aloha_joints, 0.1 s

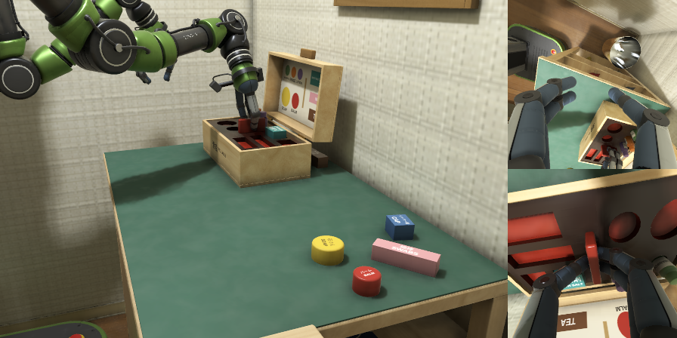R joints -28 36 63 -38 -107 -65, 647 2 105, 19 5 -98, 2 100 6, 5, tips 0 -9 144, 12 12 146, -12 14 146. L joints 8 -2 133 -6 -91 -173, 458 283 192, 0 -1 -100, 96 29 0, 45, tips 0 32 145, 12 -31 146, -12 -31 146. Torso joints 634. Base. Camera 263 -1071 397, 32 88 -34, 94 -34 0
[0.132, -0.031, 2.318, -0.102, -1.591, -3.013, 0.36, 0.000, 0.032, 0.145, 0.012, -0.031, 0.146, -0.012, -0.031, 0.146, -0.491, 0.628, 1.098, -0.665, -1.863, -1.135, 0.04, 0.000, -0.009, 0.144, 0.012, 0.012, 0.146, -0.012, 0.014, 0.146, 0.634, 0.000, 0.000, 0.000]

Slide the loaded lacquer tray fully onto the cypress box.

[0.130, -0.031, 2.318, -0.104, -1.591, -3.012, 0.36, 0.000, 0.032, 0.145, 0.012, -0.031, 0.146, -0.012, -0.031, 0.146, -0.455, 0.597, 1.151, -0.676, -1.865, -1.168, 0.00, 0.000, 0.017, 0.128, 0.012, -0.012, 0.134, -0.012, -0.013, 0.133, 0.634, 0.000, 0.000, 0.000]
